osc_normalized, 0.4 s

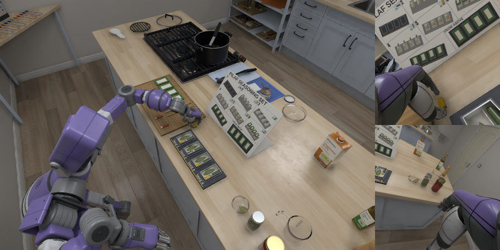R 414 -270 1170, 0 0 -100, 100 0 0, 96, tips 15 -12 123, 21 106 124, 4 106 125, -13 107 122. L 578 425 935, 0 0 -100, -87 -49 0, 18, tips 15 -23 124, 16 -70 125, 6 -43 74, -10 -40 66. Base. Camera 539 -464 1953, 0 66 -75, 100 0 0

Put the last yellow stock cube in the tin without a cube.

[0.000, 0.000, 0.000, 0.000, 0.000, 0.000, -1.00, 0.000, 0.000, 0.000, 0.000, 0.000, 0.000, 0.000, 0.000, 0.000, 0.000, 0.000, 0.000, 0.001, -0.002, -0.046, 0.000, 0.000, 0.000, 0.82, -0.001, -0.046, 0.000, -0.003, 0.040, -0.004, 0.000, 0.000, 0.000, 0.000, 0.000, 0.000, 0.000, 0.000, 0.000]
